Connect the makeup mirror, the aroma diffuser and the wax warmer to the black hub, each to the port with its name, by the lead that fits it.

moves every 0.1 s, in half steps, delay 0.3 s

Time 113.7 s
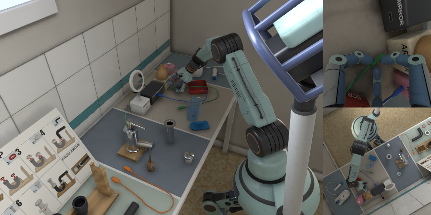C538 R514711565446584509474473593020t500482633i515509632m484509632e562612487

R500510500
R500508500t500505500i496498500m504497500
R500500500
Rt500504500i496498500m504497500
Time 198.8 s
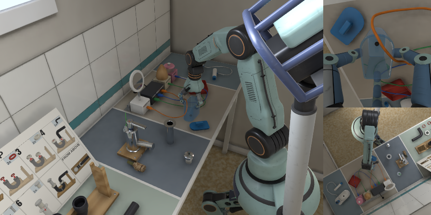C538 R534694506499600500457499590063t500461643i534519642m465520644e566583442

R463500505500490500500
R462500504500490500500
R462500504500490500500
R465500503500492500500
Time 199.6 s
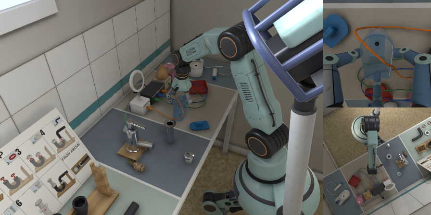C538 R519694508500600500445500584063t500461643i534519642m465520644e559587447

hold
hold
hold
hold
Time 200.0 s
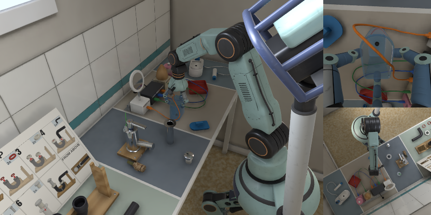C538 R516694509500600500443500582063t500461643i534519642m465520644e558588447

hold
hold
R500498500
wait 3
Rt500504499i495497499m505497499
Rt500499500i499500500m501500500
Rt500498503i502501503m498501503
Rt500496503i504502504m496502502
Rt500490503i510506504m491505502
Rt500490501
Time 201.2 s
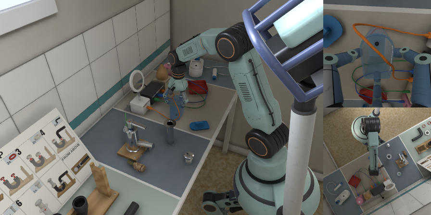C538 R516694509499600500443500582066t500459644i535520643m464521645e558588447

hold
hold
hold
hold
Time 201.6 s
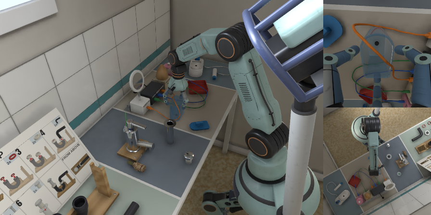C538 R516694509499600500443500582086t500449646i544525647m456525647e558588447

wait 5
R500498500
R500492500
R500484500
R499470497502500501500
R500452493504500500500
R499440480506500502500t500511496i490494495m510494495
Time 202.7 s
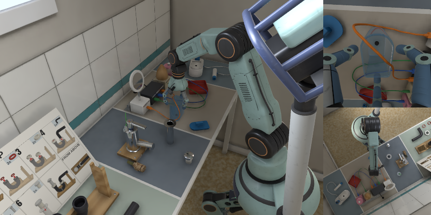C538 R516693509499600500443500582087t500448646i545526647m456526647e559587447

R498434463508500503500t500512495
R496444443508498503500t500512494i489494493m510494493
R496456421506494502500t500507494i494497494m506496494
R495474404503490499500t500506494i495497494m505497494
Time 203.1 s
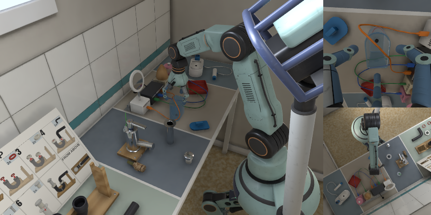C538 R516682506498600504443496582077t500454645i540523645m460523645e564583438

R495488392499488497500i496498494m504497494
R496496388498486496500i496498495m504498495
R497498386498482499500
R494498387498478499500t500501498i499499498
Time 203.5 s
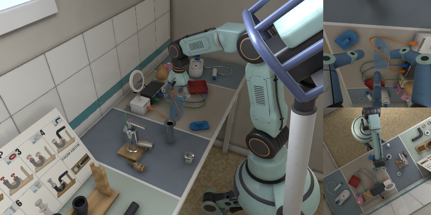C538 R515674488497600508439492579055t500465637i531518637m469518637e575579425

R493498389498476499500t500502497i501500500
R488500390496476500500t500501501i497498498m503498498
R479504392496474500500t500499502i500500499m499500500
R468508394496472500500t500501500i499500500m500499500
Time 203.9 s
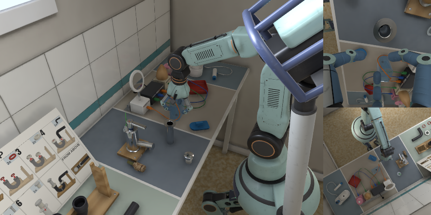C538 R514673463497600508428492569049t500466635i528516633m473516633e586577419

R458510399496474500500t500501498i501501500m498501500
R451512399497474498500m499501500
R445514401497476498500t500501498
R438518408498480499500t500500499
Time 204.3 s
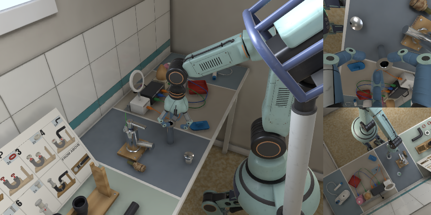C538 R509674440496600506416493554048t500467635i527516632m473515632e588577423

R433526419498486499500
R426534434501492498500
R424544451502498497500
R429550473505504496500
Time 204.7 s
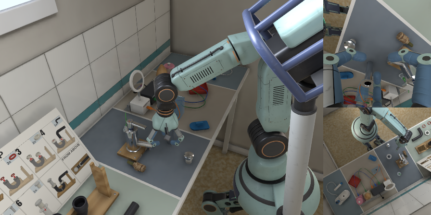C538 R496677420497600506408495539048t500468633i527516632m472516632e574579424

R441556493505508496500
R453558510505510496500
R468558524506512494500
R477556528507514493500
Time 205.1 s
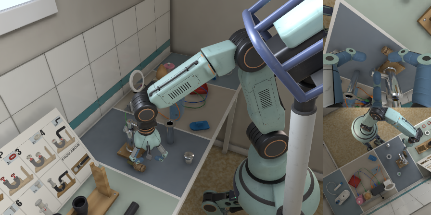C538 R481687412500600509408497539048t500468633i527516632m472516632e554585421

R484552528506512494500
R488540523505508496500
R492526516504506498500
R496514509
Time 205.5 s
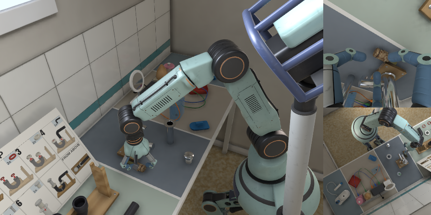C538 R475699417506599513412499548048t500468633i527516632m472516632e542592420

R498506503
R500502500500500500500
hold
hold
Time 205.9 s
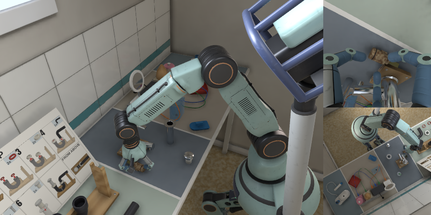C538 R473704420508599515414500551048t500468633i527516632m472516632e539594420

R502508501
R502518504
R501524506
R502524504
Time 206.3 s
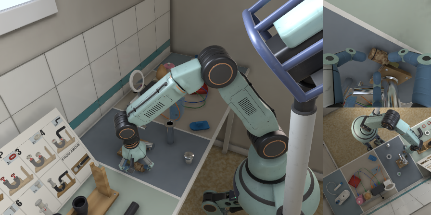C538 R474705420509599515414500551048t500468633i527516632m472516632e539594420

R502522504
R502518504
R502514504
R502512501
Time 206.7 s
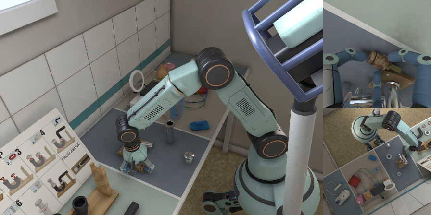C538 R474710421509599515414500551048t500468633i527516632m472516632e537596420

R500506500
R500502500501500498500
Rt500504499i496497500m504497500
Rt500504499
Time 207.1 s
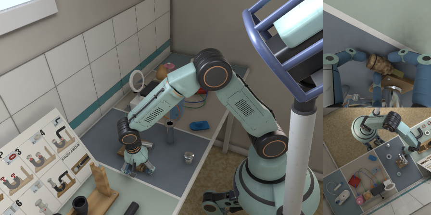C538 R474712421509599515414500551048t500468633i527516632m472516632e536597420

Rt500504500
Ri496498500m504498500
Rt500506500i496498500m504498500
Ri496498500m504498500
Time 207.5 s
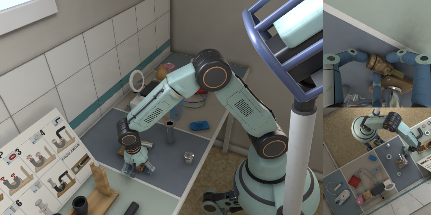C538 R474712421509598515414500551040t500472632i524514632m476514632e535597420

Ri500501500m500501500
Rt500499500i498499499m502499499
Rt500500499i495497497m505497497
Rt500502498i492495496m508495496
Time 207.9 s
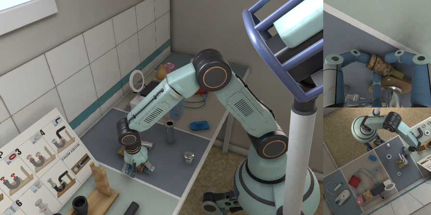C538 R474712421509598515414500551034t500476633i522513633m478513633e535597420

R500498500500498500500t500504497
R501496498500494500500t500504498i492497496
R503494495500490500500
R507494493500482500500t500503499
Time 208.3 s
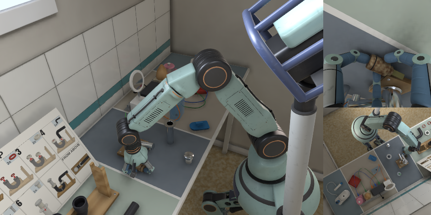C538 R474712421509598515414500550033t500476632i522511633m479511631e536597420

R510494492500474500500m506498497
R512496489500468500500
R512496489500464500500
R513498487500464500500
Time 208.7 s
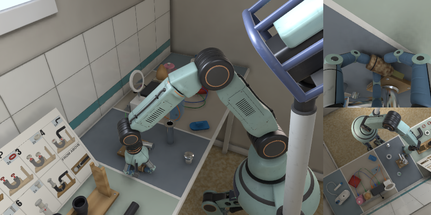C538 R476711420507598516408500538032t500476631i522511633m479511631e538595420

R513500487500464500500
R512500489500464500500i492498495m506498498
R512500489500466500500
R512500489500466500500
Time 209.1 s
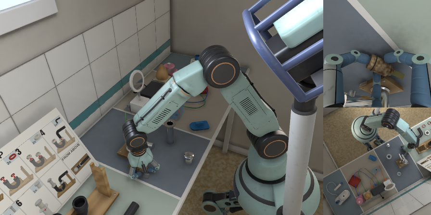C538 R478711418503598518401500516032t500476631i522511633m479511631e540593419

R513500487500466500500t500502499
R511500486499466502500
R512500489500466500500i491498495
R512498489500464500500
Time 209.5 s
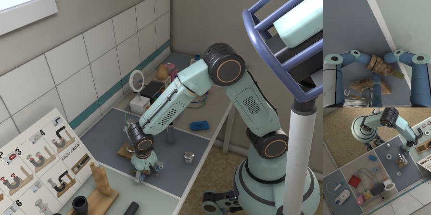C538 R481711415498598518401500486032t500476631i522511633m479511631e544591418

R512498489500466500500
R512500489500466500500
R512500489500464500500
R512500489500466500500
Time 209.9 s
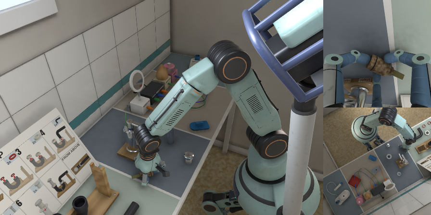C538 R483711412493598517408500460032t500476631i522511633m479511631e547589418

R509500489500466500500
R506500494498466499500
R503500499498466499500
R502502501500468500500
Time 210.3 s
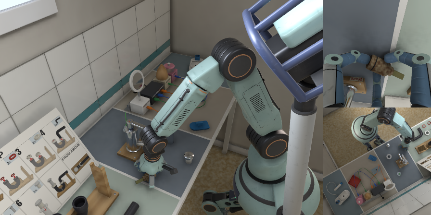C538 R486711410489598514422500437032t500476631i522511633m479511631e550587418

R500504500500472500500
R499506502500480500500
R499508502500486500500i493498496m505498498
Rt500501500i498499499m502499500
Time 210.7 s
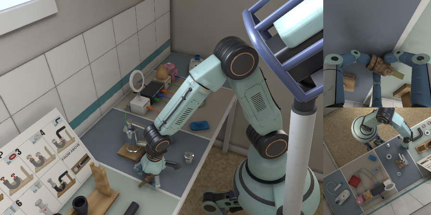C538 R486711409486598511439500421032t500476631i522511633m479511631e551587419

R500500500500498500500t500499500i501501500m499500500
Rt500496500i503502500m497502500
R500500500t500494501i505503500m496503500
Rt500493501i506504500m494504501
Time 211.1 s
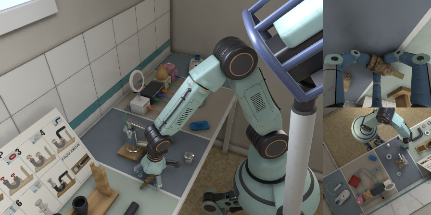C538 R486712409486598510445500417033t500476632i522511633m478512632e551587419

Ri504503500m496503501
hold
R500498500i500501500
R500490500
